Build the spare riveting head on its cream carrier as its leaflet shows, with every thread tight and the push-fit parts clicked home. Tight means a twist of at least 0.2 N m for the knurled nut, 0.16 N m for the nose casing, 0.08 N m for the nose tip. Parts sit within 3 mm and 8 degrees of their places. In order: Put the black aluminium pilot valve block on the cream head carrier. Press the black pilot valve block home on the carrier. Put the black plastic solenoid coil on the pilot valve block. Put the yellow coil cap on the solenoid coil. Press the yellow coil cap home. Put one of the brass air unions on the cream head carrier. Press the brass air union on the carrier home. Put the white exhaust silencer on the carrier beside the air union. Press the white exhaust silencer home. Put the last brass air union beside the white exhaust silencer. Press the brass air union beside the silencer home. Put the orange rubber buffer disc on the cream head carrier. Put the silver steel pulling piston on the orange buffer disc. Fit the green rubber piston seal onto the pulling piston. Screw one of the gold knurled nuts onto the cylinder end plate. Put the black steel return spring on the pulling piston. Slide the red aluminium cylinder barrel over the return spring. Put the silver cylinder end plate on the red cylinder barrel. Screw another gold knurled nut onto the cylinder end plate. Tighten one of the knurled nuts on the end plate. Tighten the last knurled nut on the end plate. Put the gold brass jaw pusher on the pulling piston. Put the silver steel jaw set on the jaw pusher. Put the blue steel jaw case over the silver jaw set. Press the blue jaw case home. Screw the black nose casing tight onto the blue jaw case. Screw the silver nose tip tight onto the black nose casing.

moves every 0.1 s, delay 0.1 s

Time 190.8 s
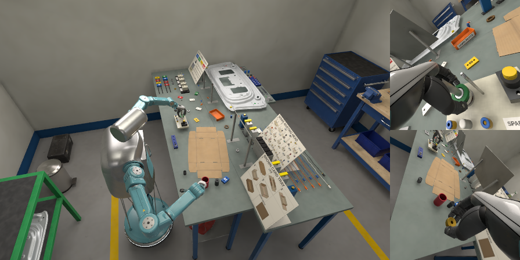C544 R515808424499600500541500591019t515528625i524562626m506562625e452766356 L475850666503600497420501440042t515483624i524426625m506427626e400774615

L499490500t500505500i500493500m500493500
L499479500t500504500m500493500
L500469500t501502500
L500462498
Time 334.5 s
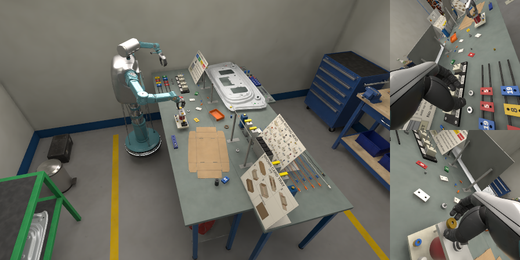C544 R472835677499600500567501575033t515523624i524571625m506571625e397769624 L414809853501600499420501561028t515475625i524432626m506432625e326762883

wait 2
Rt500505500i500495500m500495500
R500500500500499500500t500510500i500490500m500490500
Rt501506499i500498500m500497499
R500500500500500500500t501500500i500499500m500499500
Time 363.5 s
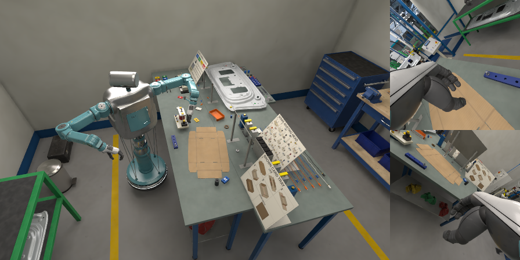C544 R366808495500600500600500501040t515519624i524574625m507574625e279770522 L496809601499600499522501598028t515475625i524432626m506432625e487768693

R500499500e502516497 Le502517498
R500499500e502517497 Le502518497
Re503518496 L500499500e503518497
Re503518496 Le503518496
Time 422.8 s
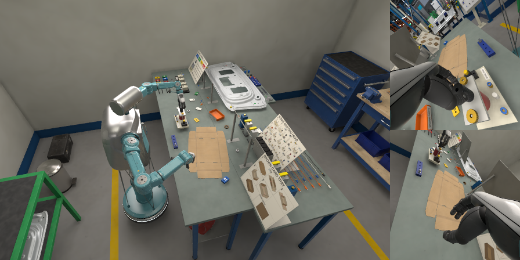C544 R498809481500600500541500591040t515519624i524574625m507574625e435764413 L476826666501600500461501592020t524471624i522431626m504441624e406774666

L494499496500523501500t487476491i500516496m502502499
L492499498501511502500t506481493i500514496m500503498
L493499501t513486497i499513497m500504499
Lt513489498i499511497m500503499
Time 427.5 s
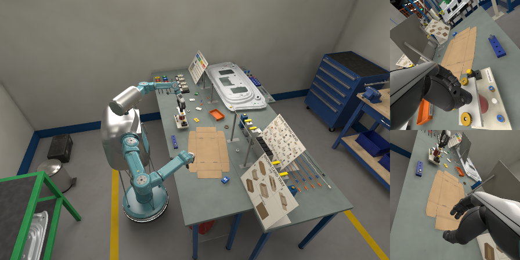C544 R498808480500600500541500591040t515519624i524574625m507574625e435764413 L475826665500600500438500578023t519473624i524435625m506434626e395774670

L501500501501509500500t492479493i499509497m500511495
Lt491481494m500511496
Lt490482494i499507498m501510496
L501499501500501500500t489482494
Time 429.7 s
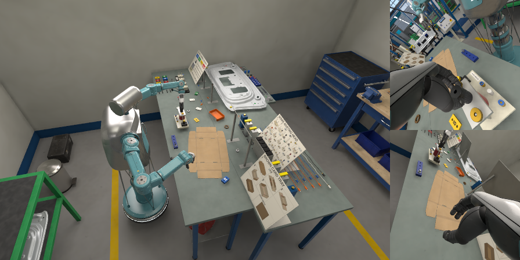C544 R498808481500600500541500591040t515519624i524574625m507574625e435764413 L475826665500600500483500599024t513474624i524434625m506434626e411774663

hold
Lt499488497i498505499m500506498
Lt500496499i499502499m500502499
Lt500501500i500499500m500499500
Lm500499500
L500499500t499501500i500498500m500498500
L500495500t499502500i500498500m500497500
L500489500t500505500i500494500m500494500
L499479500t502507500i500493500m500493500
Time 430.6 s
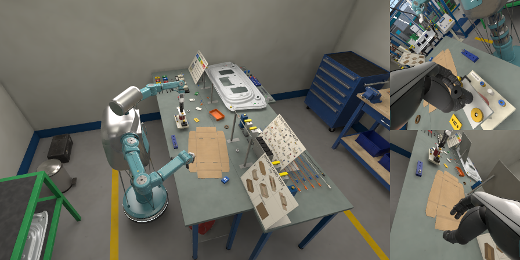C544 R498808481500600500541500591040t515519624i524574625m507574625e435764413 L475825665500600500483500599030t512477624i525432625m506431626e411773663

L499473498t503498500i499500500m500501499
L499473492500498500500t503489499i499506500m500507499
L498479484500496500500t501496500i499502500m500503500
L496493472500494500500t501495499i499502499m500502499
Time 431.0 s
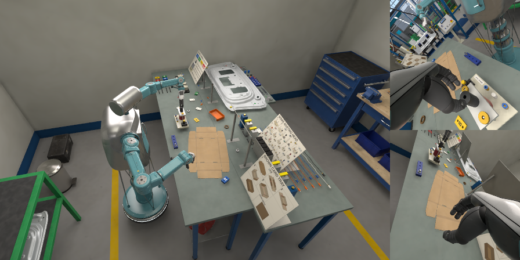C544 R498808481500600500541500591040t515519624i524574625m507574625e435764413 L475814663500600500482500598027t515474624i524431625m506432625e407770665

L495506462500491500500t500501500i500501500m501500500e475502511
L494517454500489500500i500501500m500501500
L493522450499488500500m500500501
L493525448499488500500
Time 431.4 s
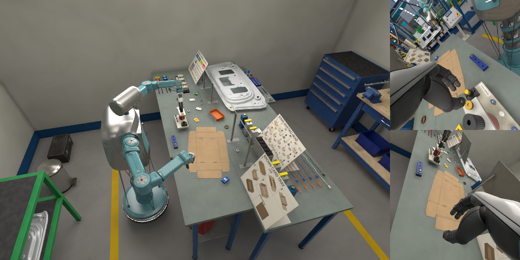C544 R498808481500600500541500591040t515519624i524574625m507574625e435764413 L473817647500600501469499595026t515474624i524432625m507432625e397771669

L493526448499488500500
L493526447499488500500
L493526448499487500500
L494526448499487500500
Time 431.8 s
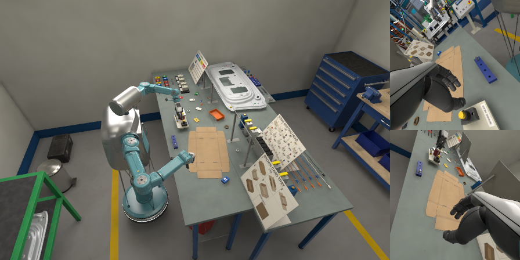C544 R498808481500600500541500591040t515519624i524574625m507574625e435764413 L470828625500600501452499588027t515474624i524432625m506432626e394775670

L494526448499488499500e509509495
L493525448500488499500
L493525448500488500500
L493525448499488500500
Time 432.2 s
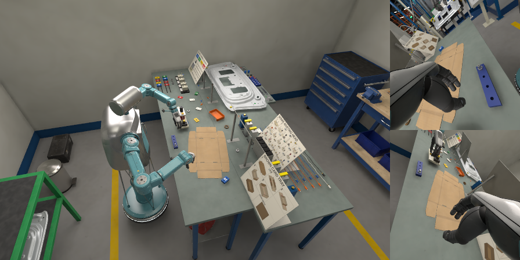C544 R498808481500600500541500591040t515519624i524574625m507574625e435764413 L467838603500600501437499578027t515474624i524432625m506432626e400780666

L494524449499488499500
L494521454499489499500
L495518461500490499500
L497513472500493500500
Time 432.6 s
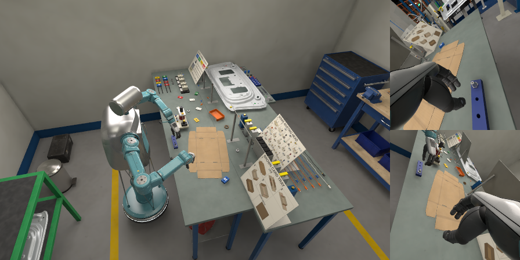C544 R498808481500600500541500591040t515519624i524574625m507574625e435764413 L464848583500600500426500567027t515474624i524432625m506432626e407792658

L498508482500495500500
L499504492
hold
hold
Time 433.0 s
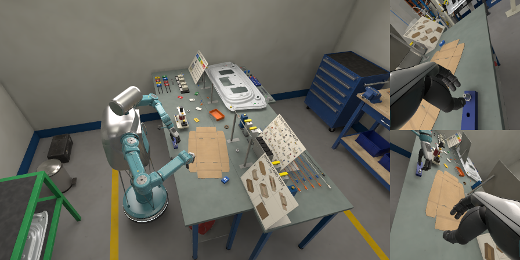C544 R498808481500600500541500591040t515519624i524574625m507574625e435764413 L464851576500600500422500562027t515474624i524432625m506432626e409796655

hold
L501506500
L501513501
L501520501
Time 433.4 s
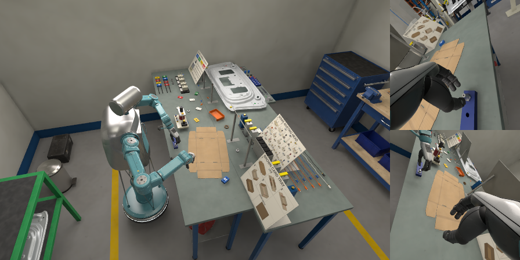C544 R498808481500600500541500591040t515519624i524574625m507574625e435764413 L464854577500600500422500562027t515474624i524432625m506432626e409797655

L501524500t500498500i500502500m500503499
L500521500t500496500i500504500m500506499
L500514500i500504500m500505500
L500507500t500497500i500504500m500504500
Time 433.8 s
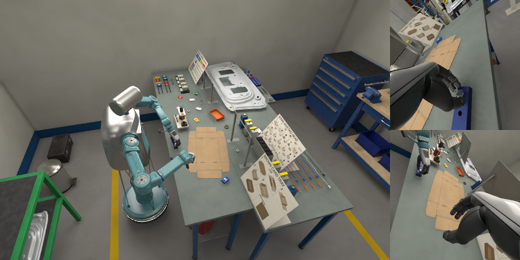C544 R498808481500600500541500591040t515519624i524574625m507574625e435764413 L464862577500600500422500562020t515471624i524436625m506437625e408801653

Lt500497500i500504500m500504500
Li500504500
Lt500496500
L500502501t500499500i500499500
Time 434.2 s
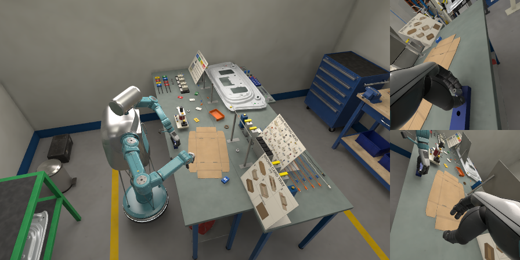C544 R498808481500600500541500591040t515519624i524574625m507574625e435764413 L464862576500600500422500562015t515470625i524439625m506440625e408801653

Lt500495498i500501499m500502499
Lt501491497i499503498m500504498
L500499501t501490497i499504499
L500493500
L500485502500498500500t500492498i500504499m499504498e502492505
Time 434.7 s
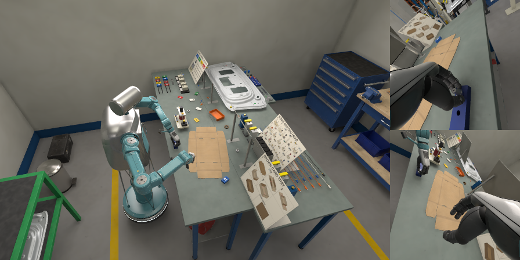C544 R498808481500600500541500591040t515519624i524574625m507574625e435764413 L464862577500600501422500562013t516468623i523439625m507440625e408801653

L501477506500495500500e501488508
L502472514500489500500
L503470523500482500500
L504472533500475500500
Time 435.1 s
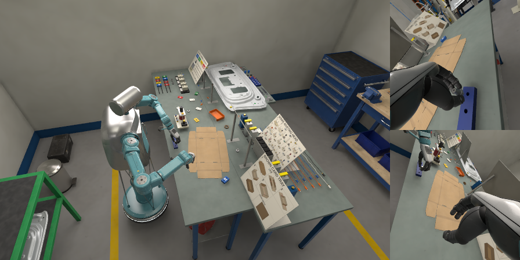C544 R498808481500600500541500591040t515519624i524574625m507574625e435764413 L465852581500600500415500553013t515468624i524440625m506441624e406796657

L505475540500470500500
L505478544500466500500
L506479546500465500500
L506479547500464500500
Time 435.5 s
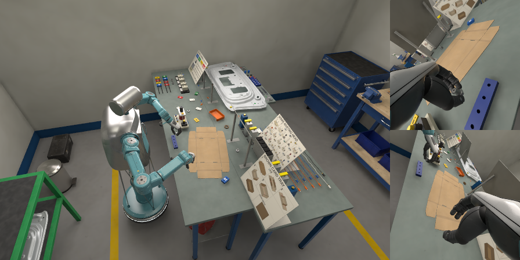C544 R498808481500600500541500591040t515519624i524574625m507574625e435764413 L467840600500600500400500505013t515468624i524440625m506441624e400793662

L506479547501464500500e497489506
L506479547501464500500e500489505
L507479546501464500500e503491503
L506479546501464500500e504492502
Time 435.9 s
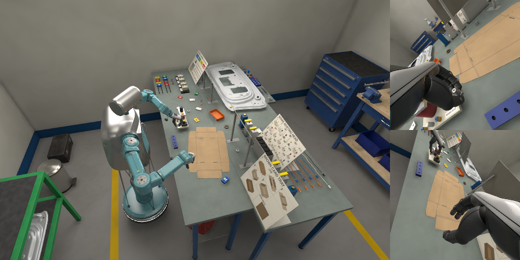C544 R498808481500600500541500591040t515519624i524574625m507574625e435764413 L469833617500600500408500460013t515468624i524440625m506441624e399788664

L506479546500465500500
L506479547500465501500
L507479547501464501500
L507479546501464500500
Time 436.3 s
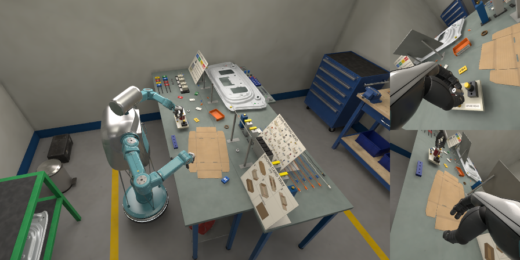C544 R498808481500600500541500591040t515519624i524574625m507574625e435764413 L471824637500600499440500420013t515468624i524440625m506441624e402785664

L506479546501464500500e514488498
L505481544500466501500e515478500
L506485541500469500500e513471502
L505492534501475500500e511474501
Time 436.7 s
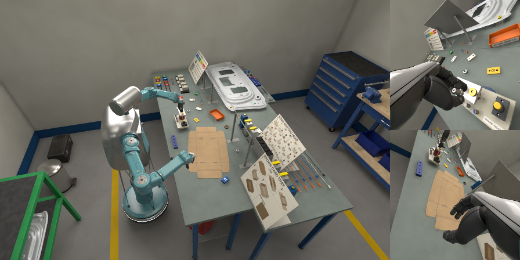C544 R498808481500600500541500591040t515519624i524574625m507574625e435764413 L474815658500600499492499400013t515468624i524440625m506441624e407777664

L503500525501481500500e508483499
L502505515501489500500e505491499
L501508506500495500500e501496500
L500507501e500499500
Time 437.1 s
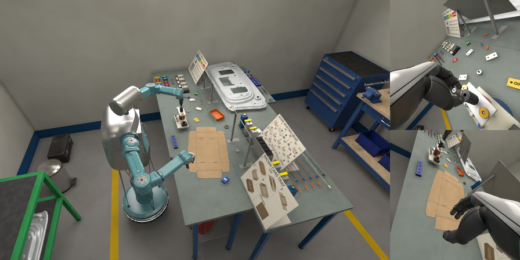C544 R498808481500600500541500591040t515519624i524574625m507574625e435764413 L475816665500600500511500401013t515468624i524440625m506441624e409773664

hold
hold
hold
L500502499501500500500
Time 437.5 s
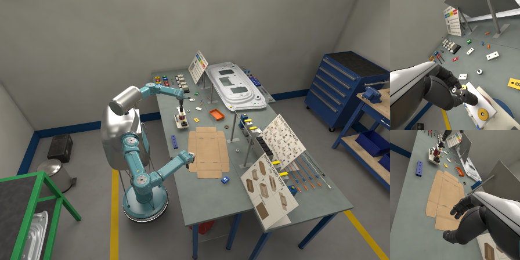C544 R498808481500600500541500591040t515519624i524574625m507574625e435764413 L475817665500600500511500401013t515468624i524440625m506441624e409772664

L500505499
L500507499
L500506500
L500504500
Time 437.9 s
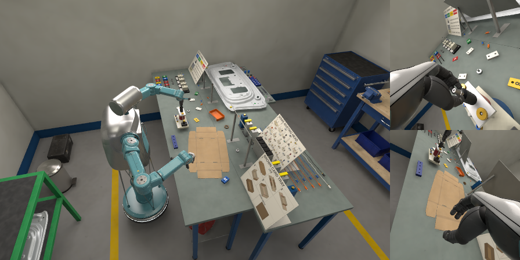C544 R498808481500600500541500591040t515519624i524574625m507574625e435764413 L475819665500600501511501401012t515468624i524440625m506441624e409773664

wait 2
Lt499493498i499504499
hold
Lt500489497i498506498m500506498
Lt500488497i499507498m500507498
L500500500500513500500i499507498
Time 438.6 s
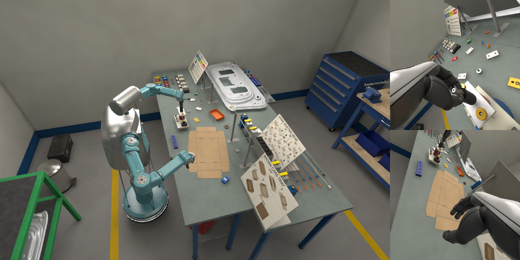C544 R498808481500600500541500591040t515519624i524574625m507574625e435764413 L475820665500600501511501401012t515467624i523440625m506440625e409774664

L500500500500535500500m500507497
L500501500500550500500
L500501499500556500500t501488496
L500501499500557500500e451487515
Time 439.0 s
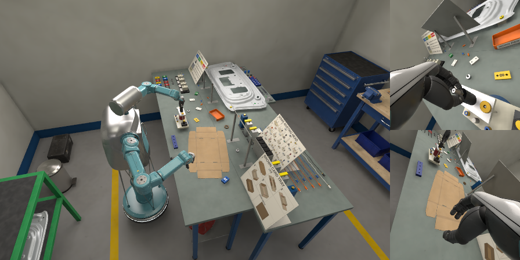C544 R498808481500600500541500591040t515519624i524574625m507574625e435764413 L475820665500600501451501413012t514467624i524441625m506441625e394771670

L500501499500557500500
L500500499499554500500
L500500499499549500500
L500501499499546500500
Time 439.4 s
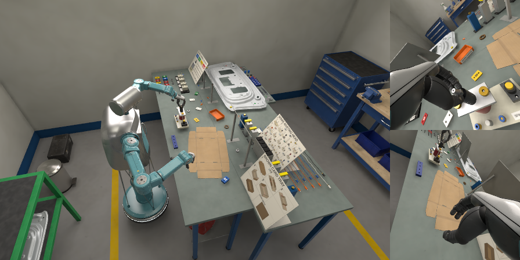C544 R498808481500600500541500591040t515519624i524574625m507574625e435764413 L475820665500600501404500472012t514467624i524441625m506440625e380767673

L500501499500544499500
L500500499500542499500
L501500499500543500500
L501500499500546500500
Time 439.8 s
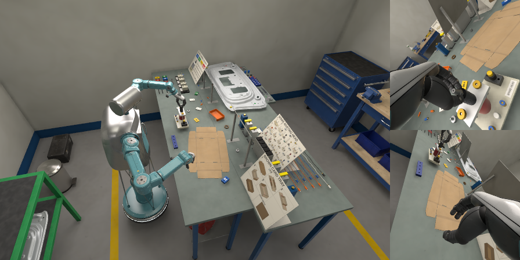C544 R498808481500600500541500591040t515519624i524574625m507574625e435764412 L475820665501600500406500533012t514468624i524441625m506441625e381768673

L501500499500549500500
L501500499500553500500e545507489
L501500499500556500500
L501500499500557501500
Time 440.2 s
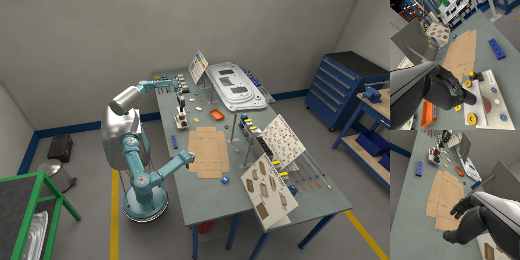C544 R498808481500600500541500591040t515519624i524574625m507574625e435764413 L475820665502600500453501588012t515468624i524441625m506441625e399771669

L501500498500555501500
L500500498500537501500
L500499498501516501500
hold
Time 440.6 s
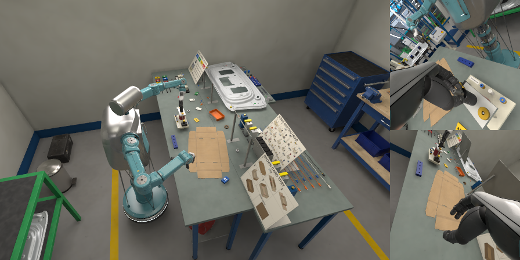C544 R498808481500600500541500591040t515519624i524574625m507574625e435764413 L475820665501600498504502600012t515469624i524442625m506442624e418770659

hold
hold
L500500499t500492498i499503499m500502499
L500501500501500501500t500499500i500501500m500501500
Lt500501500i500499500m500499500
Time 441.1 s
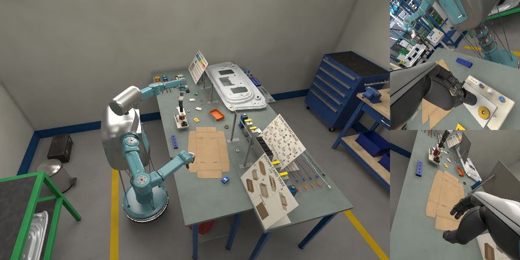C544 R498808481500600500541500591040t515519624i524574625m507574625e435764413 L475820665501600499505501600013t515469624i523441625m506442624e418770659

L500501501501496501500t500501500i500498500m500498500
L500501501501478500500t500502500i500497500m500497500e472501519
L500500501501459500500t500502500i500497500m500497500
L498500501500449500500t500503500i500497500m500497500
